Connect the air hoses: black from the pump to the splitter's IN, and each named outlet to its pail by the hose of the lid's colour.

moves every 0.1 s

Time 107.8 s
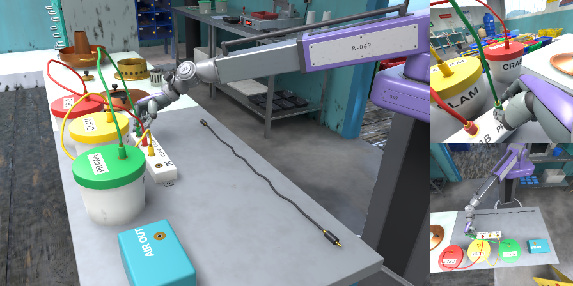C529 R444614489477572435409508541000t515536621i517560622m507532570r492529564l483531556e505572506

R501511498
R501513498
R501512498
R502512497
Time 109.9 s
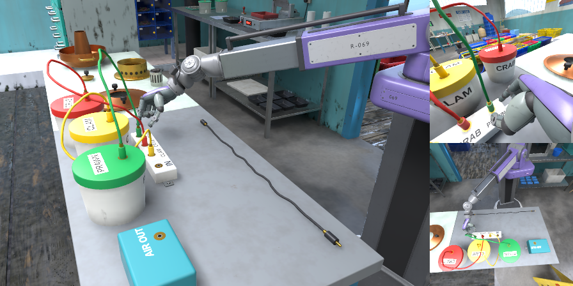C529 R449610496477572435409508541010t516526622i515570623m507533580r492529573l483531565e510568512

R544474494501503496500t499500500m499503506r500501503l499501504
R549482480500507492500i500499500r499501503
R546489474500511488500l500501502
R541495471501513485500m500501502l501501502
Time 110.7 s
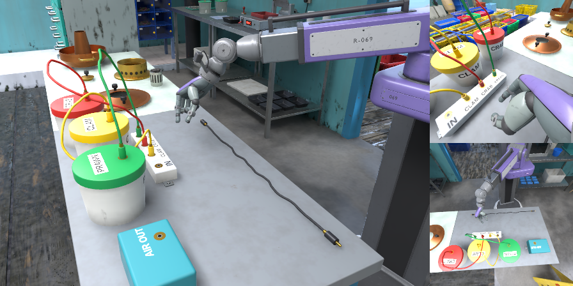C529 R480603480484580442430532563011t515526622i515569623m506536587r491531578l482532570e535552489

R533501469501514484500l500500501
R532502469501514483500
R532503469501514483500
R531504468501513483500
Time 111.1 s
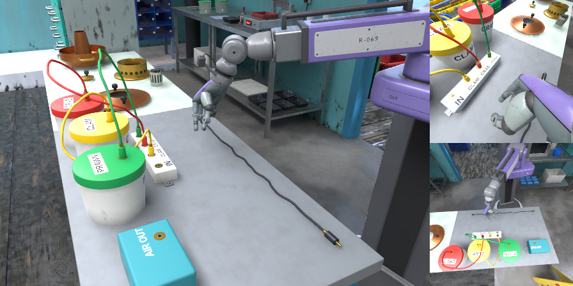C529 R493603468490583445451544575011t515526622i515569623m506536587r491531578l481532570e540548475

R531504467501513483500
R531504467500514483500
R530504467500514483500
R529504467501514483500
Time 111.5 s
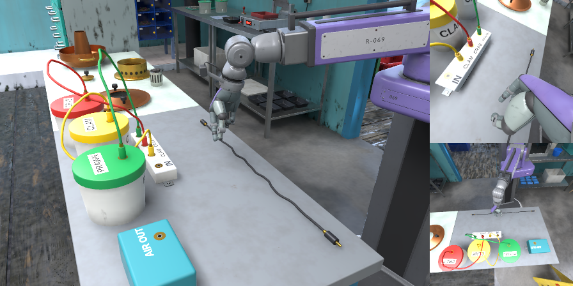C529 R505605456498585447476551582011t515526622i515569623m506536587r491531578l481532570e541546463

R529505466501513483500
R529505466500513483500
R529505466500513483500
R528505466500514483500
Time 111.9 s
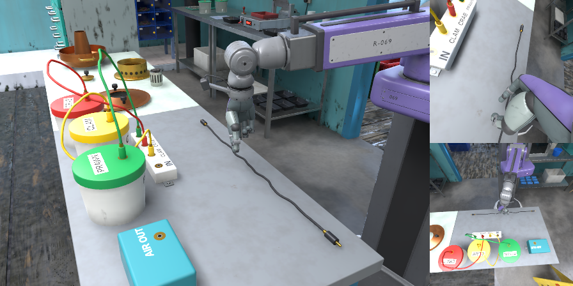C529 R517607443507585447503553585011t515526622i515569623m506536587r491531578l481532570e541547451

R528506466501514483500
R528506465500514483500
R528506466500514483500
R528506465500514483500
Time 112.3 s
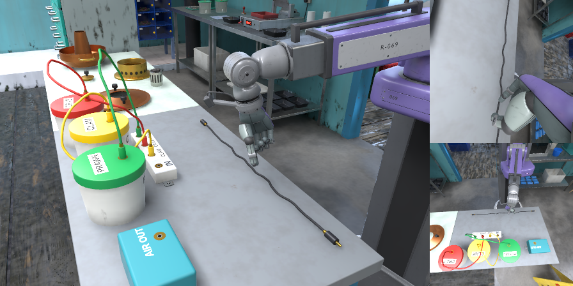C529 R528609431515583446529548582011t515526622i515569623m506536587r491531578l481532570e540549441

R528507465500513483500
R527507465500513483500
R527507465500514483500
R527507465501514483500
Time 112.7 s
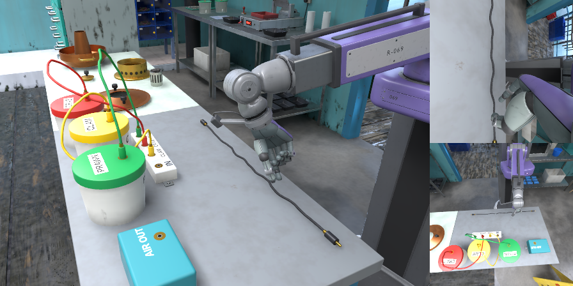C529 R537611419521580444550540576011t515526622i515569623m506536587r491531578l481532570e539555432

R526507466500514483500
R527508465500514483500
R526508465500514483500
R526508464500514483500
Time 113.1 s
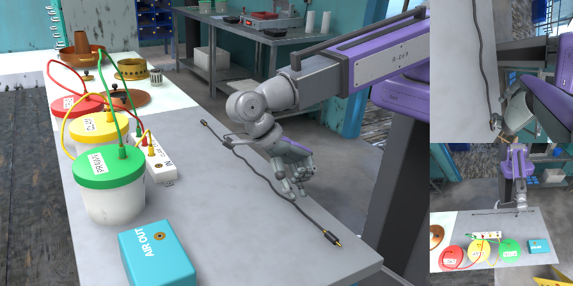C529 R549614404528575440573524564011t515526622i515569623m506536587r491531578l481532570e540562424

R525509465500514483500
R525509466500513484500
R524510467500513485500
R518509474500510488500
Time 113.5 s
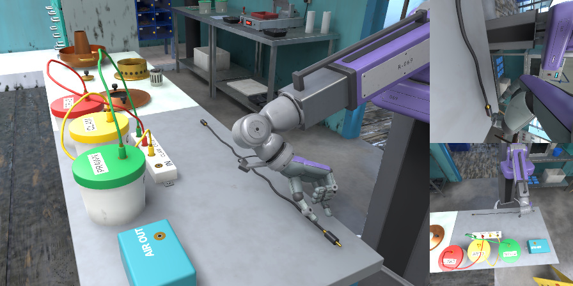C529 R559618390531570436586507550011t515526622i515569623m506536587r491531578l481532570e542571418

R512507483500507491500
R505504492499504495500
R502502497
hold
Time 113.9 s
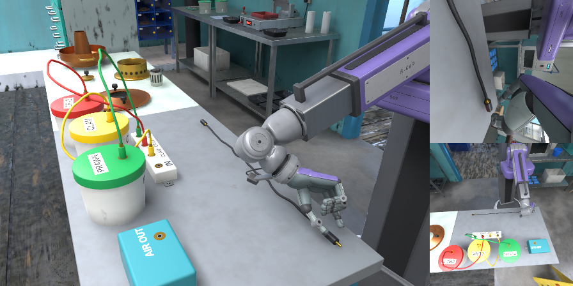C529 R562620386532567433590500544011t515526622i515569623m506536587r491531578l481532570e542575416

hold
hold
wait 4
R501504502
R502508502
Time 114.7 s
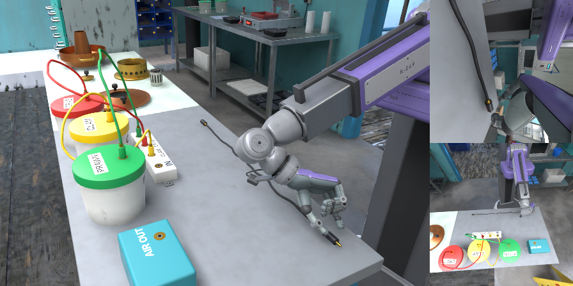C529 R562621386532567433590500544011t515526622i515569623m506536587r491531578l481532570e543575416

R502512502
R502513502t500501500
R501512502t500505500i500497500
R500509501
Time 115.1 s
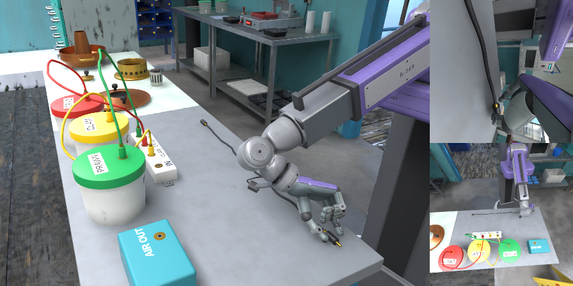C529 R563625386533567433590500544010t515528622i515568623m506536587r491531578l481532570e543580416

R500505501t500504500i500497500
Rt500504500i500496499
Rt502504500i501495499
Rt502505500i500497500
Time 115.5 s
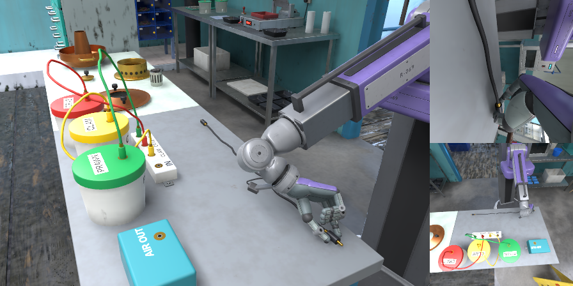C529 R563626386533567433590500544003t513532622i515564622m506536587r491531578l481532570e543581417

R500501500t502505500i500499500
Rt502505500
Rt502505500i500497500
Rt502505499i501495499
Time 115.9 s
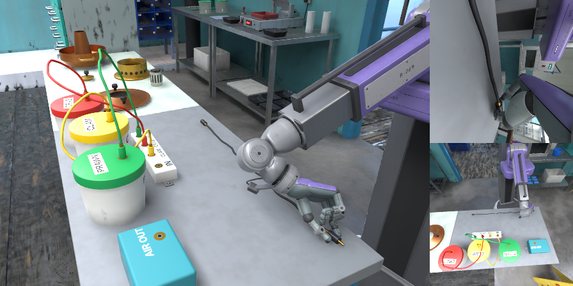C529 R562626386533567433590500544000t513536623i515564623m506536587r491531578l481532570e543581417

Rt502502499i500498500
Rt504514495i502486497m500499498r500500498l501500499
Rt505525488i504474491m500498496r501499496l502499496
Rt507532482i507465485m500498496
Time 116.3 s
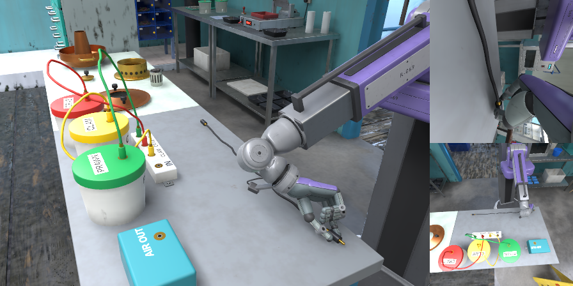C529 R563625386533566433590500544000t514539621i520562623m506535584r492531576l482532567e543581416

Rm500498496r500499496l502499496
Rt507531483m501498496r500499496l501499496
Rm501498496r500499496
Ri506467486m501498496r500499496l501500496
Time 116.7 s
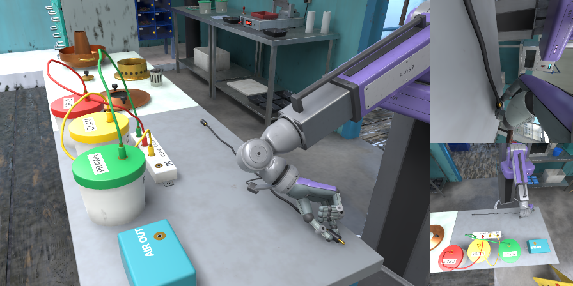C529 R563626387533567433590500544000t511538621i516561622m507534582r492529572l483530563e543581417

Rt508532482m500499496r500499496l501500496
R499499499501499502500m500499496r500499496
R497495499502498504500m500499496r500499496l500500497
R491490498503495508500t508532482m500499496r500500496
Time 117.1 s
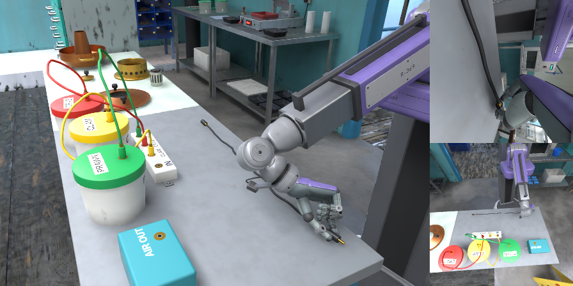C529 R562626386532568434589501545000t511538621i517561622m507534578r492528568l484530559e543579416

R484485496504493511500t507528485i505471488m500499496r500500496l500501498
R479484495506491514500t505520491i502480493m500499496
R476484495507490516500t505515494i502485496m500499496r500500497
R475484495508489517500m500499496
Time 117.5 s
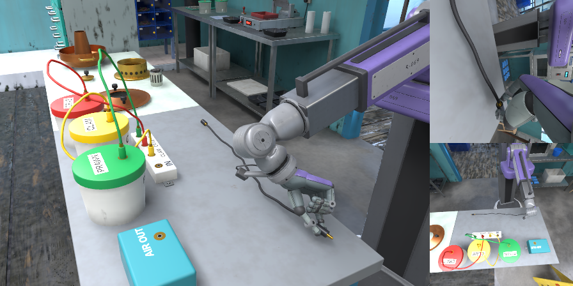C529 R553620385526579444581514557000t510538621i516562622m507533573r492528564l483531556e541569408

R474485494507489517500t505517494i503482495m500500496r500501498
R474485494507489516500t505521491i503480493
R474486494507489516500t505525489i503477492
R475486494507489517500t506527486i504473490
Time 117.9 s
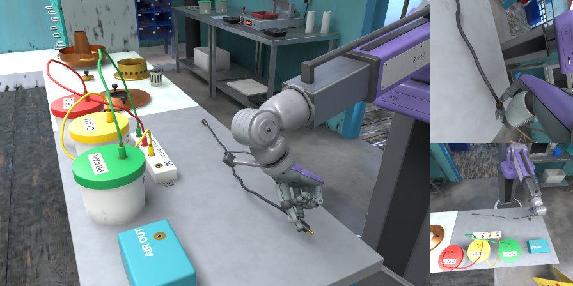C529 R543615383515588456568524570000t510538621i517561622m507533570r492529564l483531556e539559399

R475487494507490517500t507530485i505470488
R475487495507490517500t508531482i504467485
R474488495508490517500t510531483
R474488495508489517500
